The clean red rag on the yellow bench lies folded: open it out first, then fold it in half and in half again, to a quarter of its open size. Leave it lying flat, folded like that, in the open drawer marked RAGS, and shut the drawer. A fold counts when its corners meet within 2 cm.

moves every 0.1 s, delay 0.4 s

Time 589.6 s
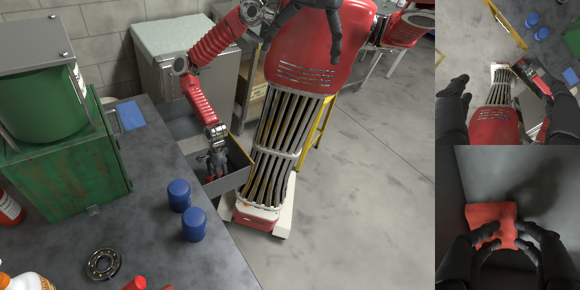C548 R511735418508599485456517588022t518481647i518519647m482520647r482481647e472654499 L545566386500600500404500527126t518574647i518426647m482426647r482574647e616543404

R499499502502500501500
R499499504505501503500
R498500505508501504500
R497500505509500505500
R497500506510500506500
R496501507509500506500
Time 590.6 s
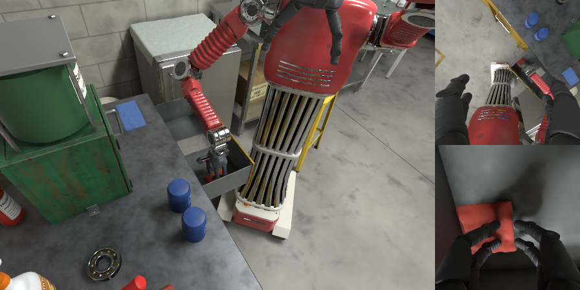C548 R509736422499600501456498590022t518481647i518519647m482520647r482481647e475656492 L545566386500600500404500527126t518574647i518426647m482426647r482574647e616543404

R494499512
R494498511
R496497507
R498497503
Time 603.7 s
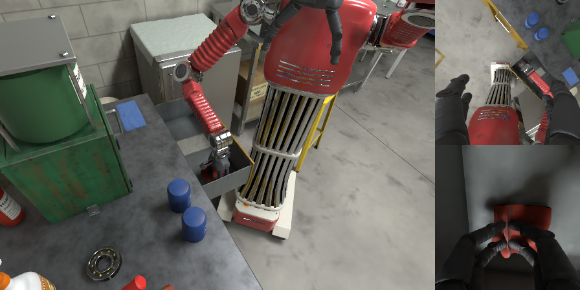C548 R511736417502600497442503582000t518492645i518508644m482508644r482492644e474655489 L545566386500600500404500527126t518574647i518426647m482426647r482574647e616543404

R496486507
R497490505501501500500
R499494503
R500497501
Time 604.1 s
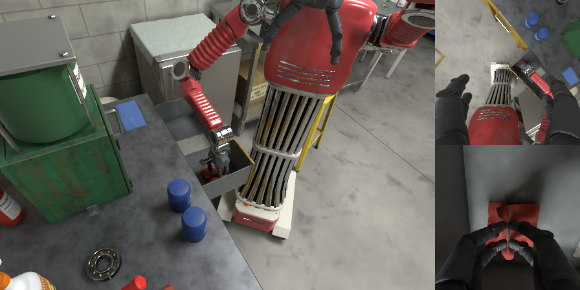C548 R510730419500600499443501582000t518493644i518508644m482508644r482493644e471652491 L545566386500600500404500527126t518574647i518426647m482426647r482574647e616543404

hold
hold
hold
R498494504
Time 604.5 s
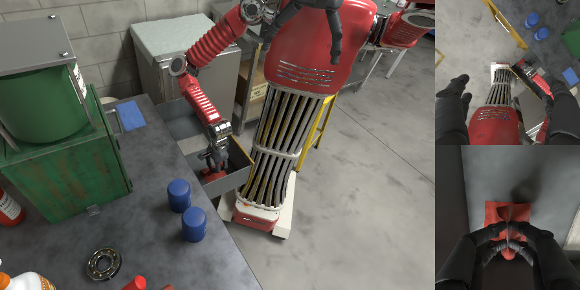C548 R509726421500600500444500583000t518493644i518508644m482508644r482493644e470651492 L545566386500600500404500527126t518574647i518426647m482426647r482574647e616543404

R496487508500501500500
R494480514500502500500
R492474518500502500500
R490471521500502500500
R488471524500503500500
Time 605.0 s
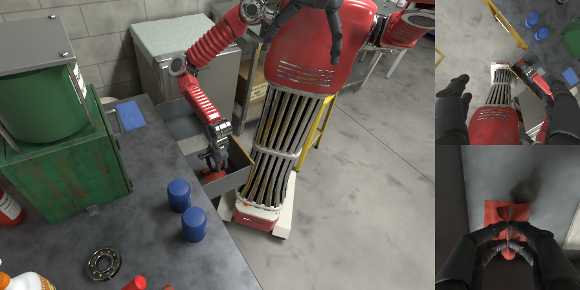C548 R508725422500600500444500583000t518493644i518508644m482508644r482493644e468649493 L545566386500600500404500527126t518574647i518426647m482426647r482574647e616543404

R488471524500503499500
R488471525500502499500
R488473525500502500500
R488476524
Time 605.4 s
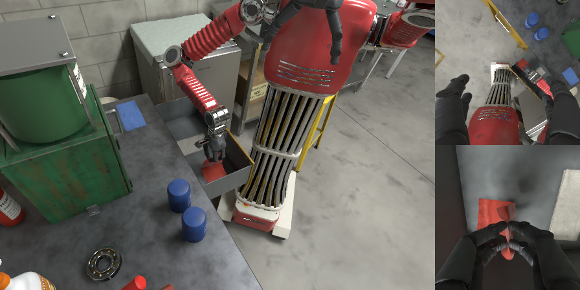C548 R504714431500600500447500585000t518493644i518508644m482508644r482493644e461641501 L545566386500600500404500527126t518574647i518426647m482426647r482574647e616543404

R488478523501501500500
R488479523501501500500
R492484517
R494488512500501500500
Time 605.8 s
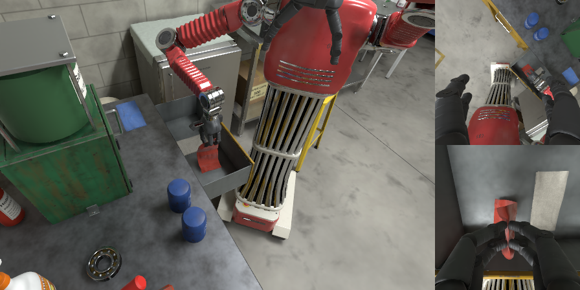C548 R499702441500600499450501587000t518493644i518508644m482508644r482493644e454627511 L545566386500600500404500527126t518574647i518426647m482426647r482574647e616543404

R497494506
hold
hold
hold
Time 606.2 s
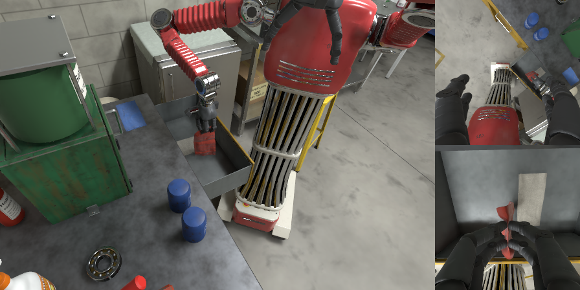C548 R495694450500600500451500587000t518493644i518508644m482508644r482493644e450613516 L545566386500600500404500527126t518574647i518426647m482426647r482574647e616543404

hold
hold
hold
hold
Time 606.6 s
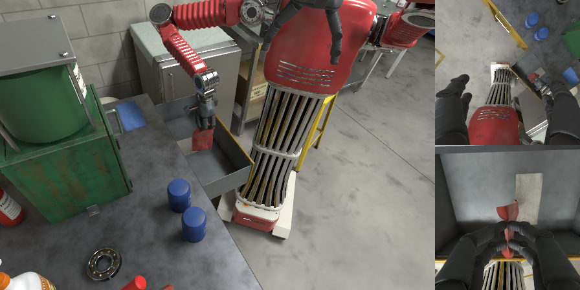C548 R494694451500600500451500587000t518493644i518508644m482508644r482493644e450613517 L545566386500600500404500527126t518574647i518426647m482426647r482574647e616543404

hold
hold
R502498497
R504498493
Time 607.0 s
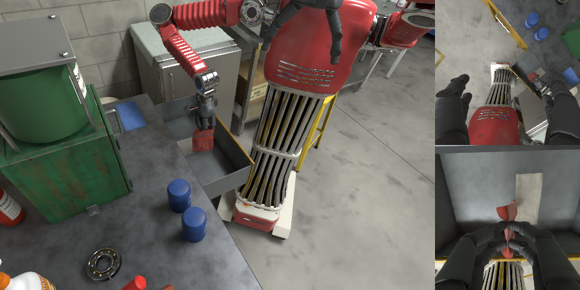C548 R494694451500600500451500587000t518493644i518508644m482508644r482493644e450613517 L545566386500600500404500527126t518574647i518426647m482426647r482574647e616543404

R507498487
R511497482
R514497477
R515497474
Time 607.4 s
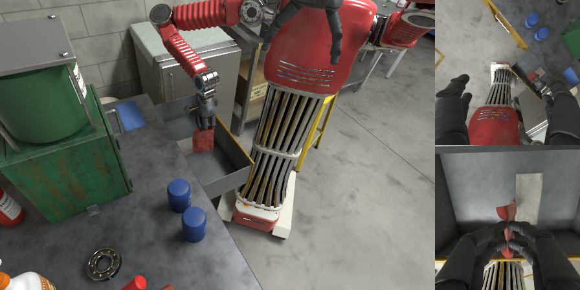C548 R495694450500600500451500587000t518493644i518508644m482508644r482493644e450615516 L545566386500600500404500527126t518574647i518426647m482426647r482574647e616543404

R515497473
R514497474
R513497478
R511498482
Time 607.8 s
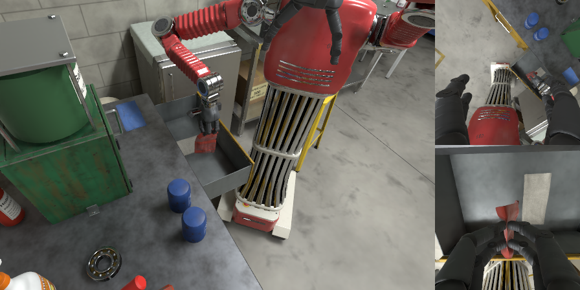C548 R500693441500600500451500587000t518493644i518508644m482508644r482493644e454628507 L545566386500600500404500527126t518574647i518426647m482426647r482574647e616543404

R508500487
R506502492
R502504497
R499507502
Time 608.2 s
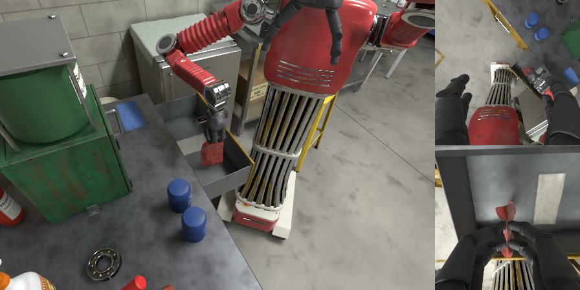C548 R505692430500600500451500587000t518493644i518508644m482508644r482493644e459637496 L545566386500600500404500527126t518574647i518426647m482426647r482574647e616543404

R496511508
R494514512
R492516515
R491518517
